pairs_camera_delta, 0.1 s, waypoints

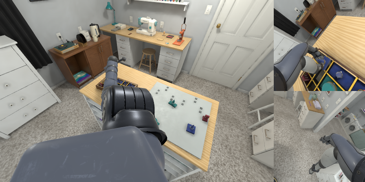R 459 250 104, 0 69 72, 98 -13 13, 96, tips 15 -12 123, 21 106 124, 4 106 125, -13 107 122, -28 104 102. L -217 -143 970, 0 70 72, 58 58 -57, 9, tips 15 -34 124, 24 -58 125, 6 -57 125, -10 -43 56, -22 -42 51. Base. Head 79 46. Camera 1541, 0 -69 -72

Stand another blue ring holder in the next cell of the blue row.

R: position x=+0 y=-1 z=+0 | L: position x=+2 y=+5 z=+4 rotation rx=+0.5 ry=+1.4 rz=+1.5 grip=-9 thumb thumb_x=+0 thumb_y=-9 thumb_z=-3 index index_x=-1 index_y=+5 index_z=-2 middle middle_x=+0 middle_y=+6 middle_z=-3 ring ring_x=+1 ring_y=+0 ring_z=+0 little little_x=+1 little_y=+1 little_z=+1 | base forward=+0 left=+0 turn_left=+0.0 | head pan=-0.8 tilt=+0.4
